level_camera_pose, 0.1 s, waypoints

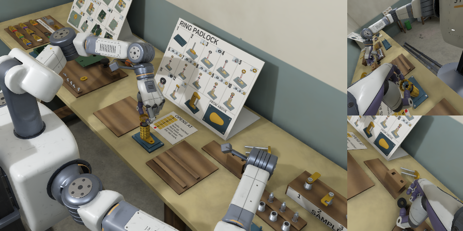R 246 935 812, -14 99 8, 49 0 87, 25, tips 16 19 106, 16 74 107, 7 44 75, -10 40 66, -21 39 60. L -86 860 1005, -14 99 -8, -49 0 87, 17, tips 17 -25 106, 17 -69 108, 6 -44 66, -10 -42 59, -21 -41 53. Base. Camera 952, 1 64 77, 100 -1 0
R561734453486599508549500587025t500500500i500500500m500500500r500500500l500500500 L479715501486599492451500587017t500500500i500500500m500500500r500500500l500500500 B500500500

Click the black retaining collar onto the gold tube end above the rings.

R562733453486599507549501587025t499500500l501500499 L478716501487599492451500587013t500498499i500503499m500500499r500499499l500499499
